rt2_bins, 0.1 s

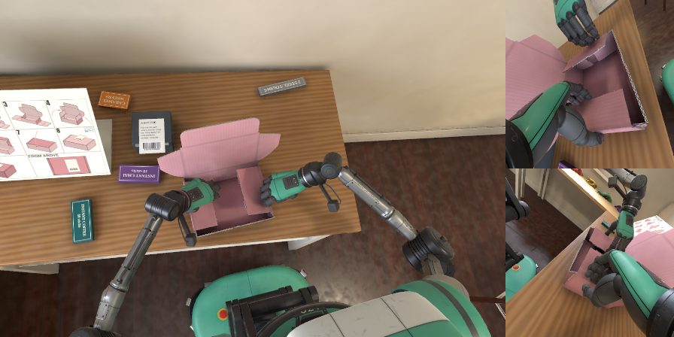R 396 -54 88, -6 13 -99, -1 99 13, 13, tips 16 35 121, 21 64 123, 4 62 122, -12 63 121, -28 67 109. L 438 161 68, 7 5 -100, -35 94 2, 76, tips 14 -3 124, 22 -90 125, 4 -99 125, -12 -92 121, -28 -91 109. Base. Camera 203 191 1105, 28 -19 -94, -23 -97 13

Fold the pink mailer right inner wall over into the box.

0 128 128 128 128 128 128 255 129 131 126 128 126 127 128 127 128 128 128 128 128 128 128 128 128 128 128 128 128 61 128 128 128 128 128 128 128 128 128 128 128 128 128 128 128 128 128 128
